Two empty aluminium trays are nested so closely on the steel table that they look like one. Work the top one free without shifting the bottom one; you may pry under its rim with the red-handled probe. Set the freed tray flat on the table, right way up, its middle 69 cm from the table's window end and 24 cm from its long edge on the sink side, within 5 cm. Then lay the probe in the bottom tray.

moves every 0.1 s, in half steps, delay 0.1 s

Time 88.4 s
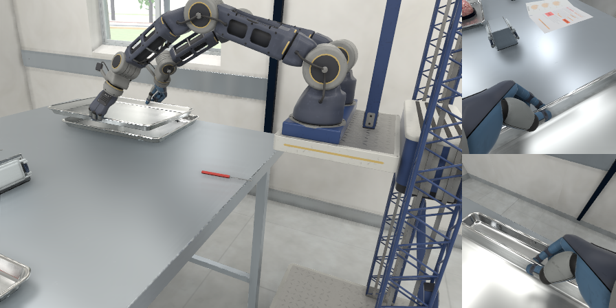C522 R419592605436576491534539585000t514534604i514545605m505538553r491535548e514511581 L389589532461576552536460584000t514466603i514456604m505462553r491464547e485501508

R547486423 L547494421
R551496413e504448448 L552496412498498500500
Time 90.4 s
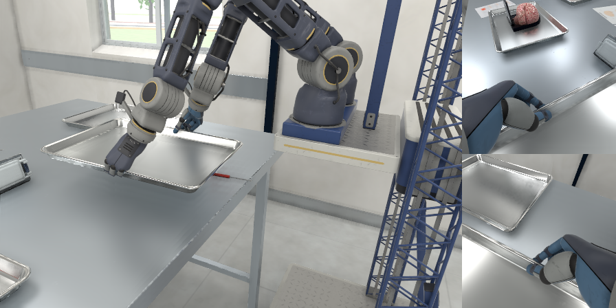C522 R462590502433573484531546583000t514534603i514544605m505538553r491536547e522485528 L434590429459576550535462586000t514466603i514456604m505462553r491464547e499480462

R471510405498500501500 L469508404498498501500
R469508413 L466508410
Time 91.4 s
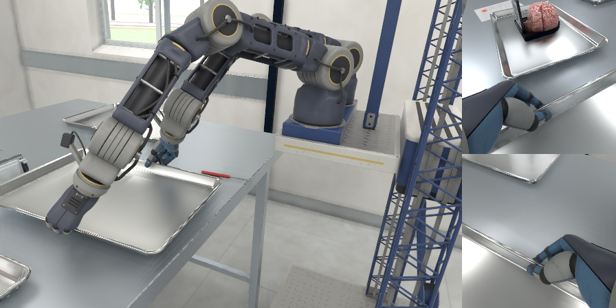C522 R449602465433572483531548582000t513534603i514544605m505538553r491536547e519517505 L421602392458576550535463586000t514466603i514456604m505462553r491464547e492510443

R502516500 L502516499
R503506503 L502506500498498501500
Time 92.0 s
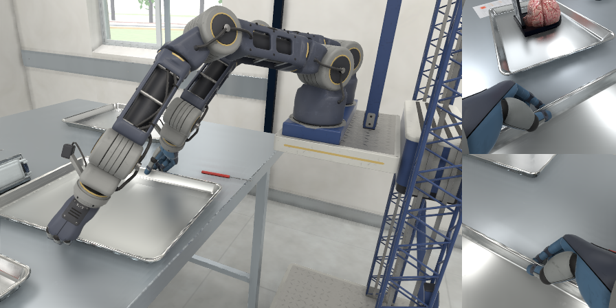C522 R449606464433572482530549582000t513534604i514544604m505538553r491536547e519521504 L421606391458577549535464586000t514467603i514456604m505462553r491463546e492513441

Rt500499500i500501500 Lt500501500i500499500
Rt500497500i500503500 Lt500503500i500497500
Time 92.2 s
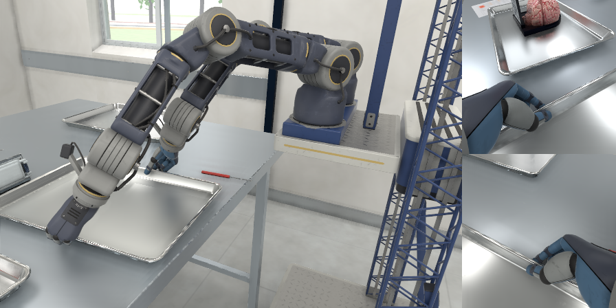C522 R449606464433572482530548582000t513533604i514544604m505538553r491536547e519521504 L421606391459577550535463586000t514467603i514455604m505462553r491464546e492514442

R502498500t499496499i499505500 Lt500505500i499496500
Rt499491500i498511500m500498503r500500503 Lt500509500i499491500m500501504r500501504
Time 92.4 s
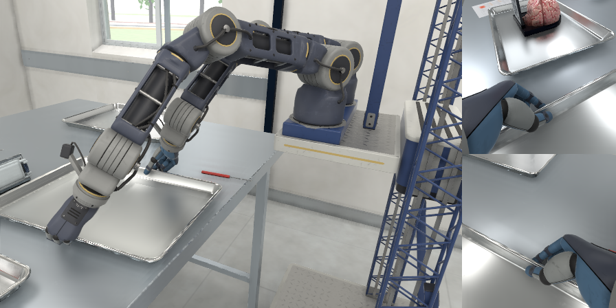C522 R449606464433572482530548582000t514531604i514546605m505538553r491536547e519521504 L421606391459577549535463586000t514469604i514453605m505462553r491464547e492514442

Rt499491500i499509500m500499503r500499504 Lt499508501i499491501
Rt499494501i499506501m500499506r500498508 Lt499505501i499494501m500501506r500502508
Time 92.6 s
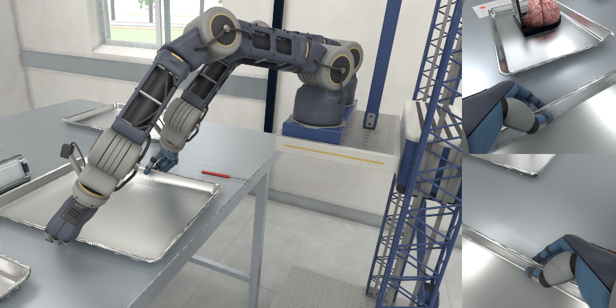C522 R449606464433572483530548582001t513529604i514548605m505538553r491536547e519521504 L420606391459577549535463586002t514471604i514451604m505462553r491464547e492514442

Rt500495500i500505500m500500505r500499507 L504498501t499505501i499495501m500500504r500501506
R505492505i500504500m500500503r500500507 L501490496i500496500m500499503r500500507
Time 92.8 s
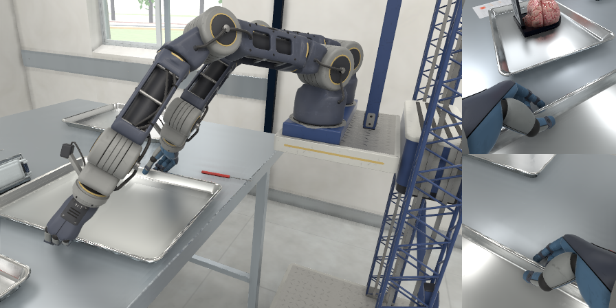C522 R449606465433572483530548582011t512522604i513556605m505536556r492535550e519521504 L420606391459577549535464586011t513477604i513444605m505463557r491465550e492514442

R506484510m500500502r500500506 L498478491m500499503r500500506
R504470509m500500502 L500458492m500500502r500501503
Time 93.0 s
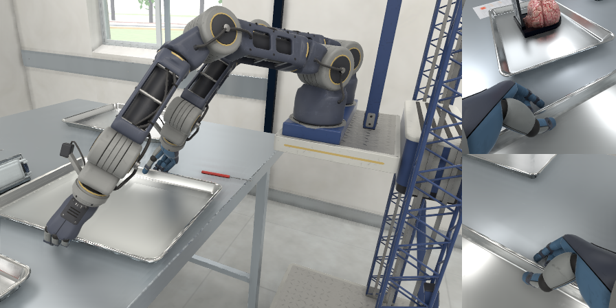C522 R449606465433572482530548582013t512521604i513558605m505536559r492534554e518520504 L420606391459577549535463586013t513479605i513442606m505464559r491466554e492514442

R504460507r500499499 L505444495r500501499
R507454512m500500502r500500498 L513436497m500500501
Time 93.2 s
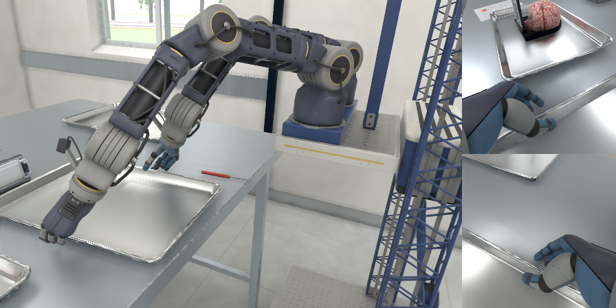C522 R449603466433572483530548582016t512520604i513560605m505536560r492534558e518517505 L420601390459577549535463586016t513480605i513440605m505463561r491466558e492512442

R508452518r500500498 L519432496m500500501r500500498
R509458523 L522436495
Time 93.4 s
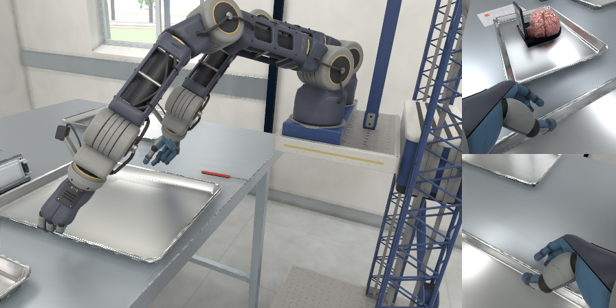C522 R450598467433572483530548582016t512519604i513560605m505536561r492534557e519513507 L421595389458577549535463586016t513481605i513440605m505463561r491467557e493507443

R512464526 L522444495
R511470523 L519454496
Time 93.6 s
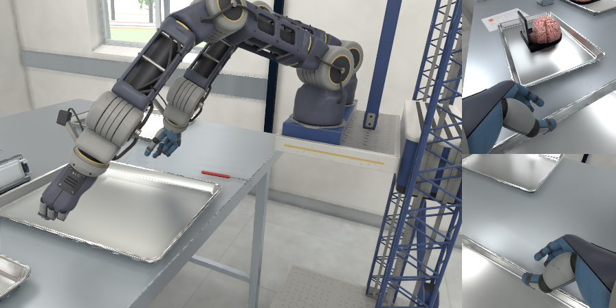C522 R450593469433572483530548582016t512519604i513560605m505536562r492534556e519508509 L423588389458577549535464586016t513481605i513440605m505463562r491466556e495501444

R509476521 L515462497
R507488512 L511478498
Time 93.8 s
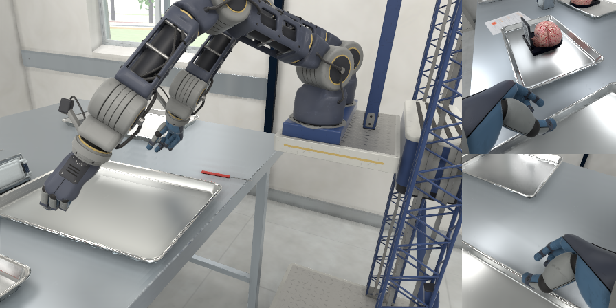C522 R451590472433572482530548582016t512519604i513560605m505536562r492534556e519503512 L425583388458577549535464586016t513481605i513440605m505463562r491466556e496498445

R503494505
L504496501
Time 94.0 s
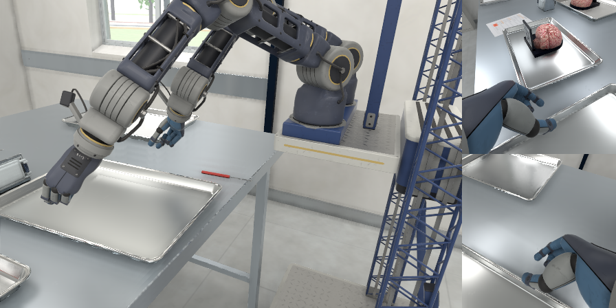C522 R452589473433572483530548582016t512519604i513560605m505536562r492534556e519501513 L426580388458577549535464586016t513481605i513440605m505463562r491466556e497496445

hold
hold
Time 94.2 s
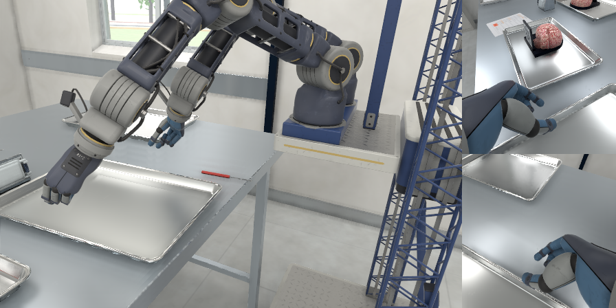C522 R452589473433572483530548582016t512519604i513560605m505536562r492534556e519501513 L426580388458577549535463586016t513481605i513440605m505463562r491466556e497496445

hold
L501498502
hold
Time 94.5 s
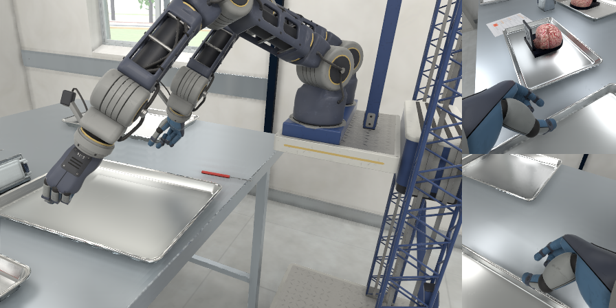C522 R452589473433572483530548582016t512519604i513560605m505536562r492534556e519501513 L426580388459577549535463586016t513481605i513440605m505463562r491466556e497496445

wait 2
Rt500499501i500501501
Rt500493502i499508502
Rt500483501i499519501
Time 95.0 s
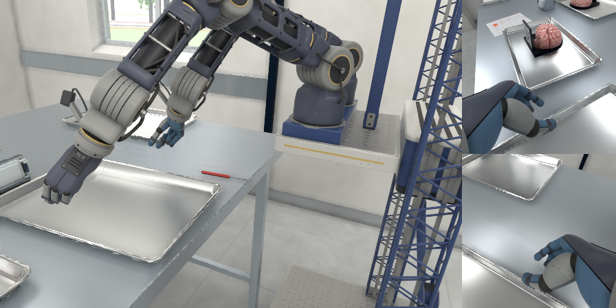C522 R452589473433572483530548582017t512519604i513560605m505536562r492534556e519501513 L426580388458577549535463586016t513481605i513440605m505463562r491466556e497496445

Rt500475499i500523499
Rt500477498i501520497
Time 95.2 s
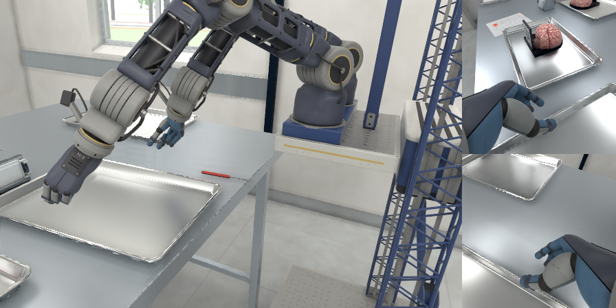C522 R452589473433572483530548582023t512515605i512565607m505536562r492534556e519501513 L426580388458577549535463586016t513481605i513440605m505463562r491466556e497496445

hold
hold
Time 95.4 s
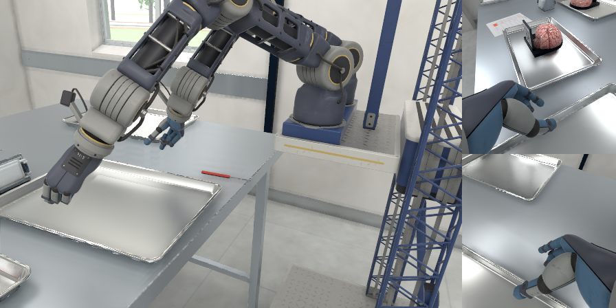C522 R452589473433572483530548582047t512499605i512582606m505536562r492534556e519501513 L426580388458577549535463586016t513481605i513440605m505463562r491466556e497496445

hold
hold
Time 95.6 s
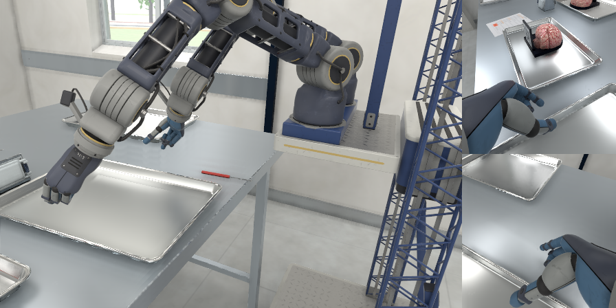C522 R452589473433572483530548582060t512490603i513589604m505536562r492534556e519501513 L426580388458577549535463586016t513481605i513440605m505463562r491466556e497496445

R531496499506498493500t501508500i500492500
R560496498511496486500t501514496i500489497
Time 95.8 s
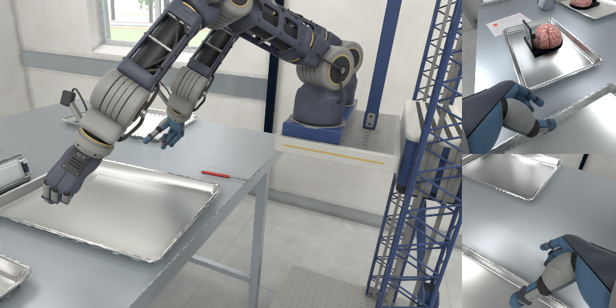C522 R453589474433573483531547583060t513490603i513589604m505536562r492534556e519501513 L426580388458577549535463586016t513481605i513440605m505463562r491466556e497496445

R579498494517494481500t500516489i500488492
R592502495522494476500t500513487i500488487
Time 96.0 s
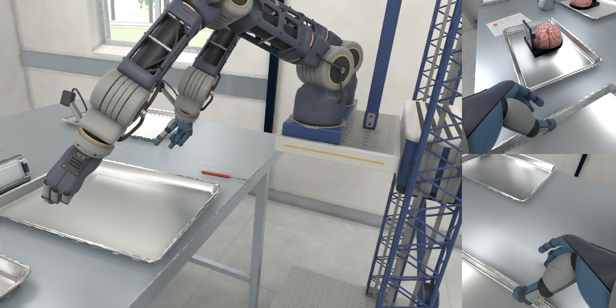C522 R461589473438577486532541585044t513501602i513578603m505536562r492534556e520500512 L426580388458577549535463586016t513481605i513440605m505463562r491466556e497496445

R598508494523494473500t500510491i500489490
R598512494523494473500t501510496i501490495
